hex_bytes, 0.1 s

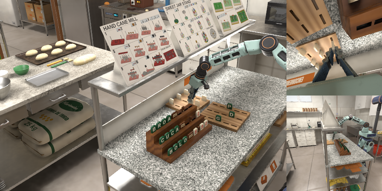R 267 931 1658, -22 95 22, -72 -1 -70, 8. Base. Camera 1046, -2 48 88, 100 4 0

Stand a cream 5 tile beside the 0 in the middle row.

8218667068587F6933FFF800800800
